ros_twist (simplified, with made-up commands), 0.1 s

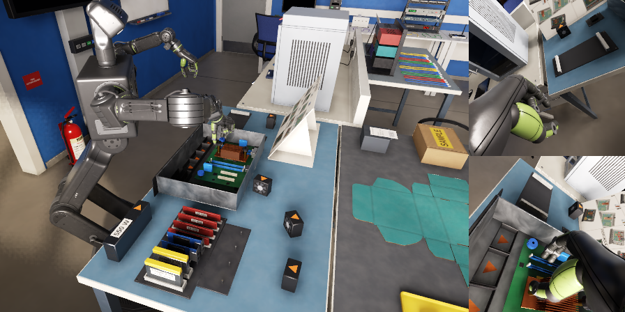R 425 -81 84, 1 0 -100, 66 75 1, 44, tips 22 16 125, 24 74 125, 6 75 125, -10 40 66, -21 39 60. L 348 402 193, 0 0 -100, -96 26 0, 15, tips 15 -26 124, 15 -68 125, 6 -43 74, -10 -40 66, -21 -39 59. Base. Camera 225 -1188 745, 19 81 -56, 98 -21 3

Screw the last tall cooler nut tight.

right_twist: {linear: {x: 0.051, y: -0.026, z: 0.004}, angular: {x: 0.00, y: 0.00, z: 0.00}}
right_gripper: {position: 0.033}
right_thumb: {thumb_x: -0.011, thumb_y: 0.016, thumb_z: 0.000}
right_index: {index_x: 0.000, index_y: 0.000, index_z: 0.000}
right_middle: {middle_x: 0.000, middle_y: 0.000, middle_z: 0.000}
right_ring: {ring_x: 0.000, ring_y: 0.000, ring_z: 0.000}
right_little: {little_x: 0.000, little_y: 0.000, little_z: 0.000}
left_twist: {linear: {x: 0.000, y: 0.000, z: 0.000}, angular: {x: 0.00, y: 0.00, z: 0.00}}
left_gripper: {position: 0.014}
left_thumb: {thumb_x: 0.000, thumb_y: 0.000, thumb_z: 0.000}
left_index: {index_x: 0.000, index_y: 0.000, index_z: 0.000}
left_middle: {middle_x: 0.000, middle_y: 0.000, middle_z: 0.000}
left_ring: {ring_x: 0.000, ring_y: 0.000, ring_z: 0.000}
left_little: {little_x: 0.000, little_y: 0.000, little_z: 0.000}
cmd_vel: {linear: {x: 0.000, y: 0.000}, angular: {z: 0.00}}
